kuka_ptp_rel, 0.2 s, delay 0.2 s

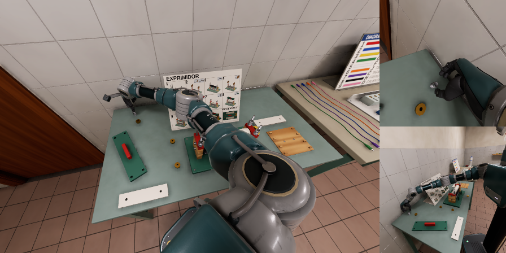R joints 71 24 -71 48 50 -54 34, 774 -184 67, 0 0 -100, 100 -9 0, 39, tips 15 20 125, 24 74 126, 6 74 125, -10 40 66, -21 39 59. Torso joints 692. Base. Head -43 52. Camera 110 -55 607, 45 -42 -79, -68 -73 0

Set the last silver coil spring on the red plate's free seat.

PTP_REL {A1 -0.45, A2 -0.55, A3 -2.88, A4 -1.85, A5 0.80, A6 3.09, A7 0.80}
GRIP(29.9)
SET_thumb({thumb_x 0.1, thumb_y 5.9, thumb_z 0.0})
SET_index({index_x 0.0, index_y -7.0, index_z 0.0})
SET_middle({middle_x 0.1, middle_y -4.6, middle_z 0.1})
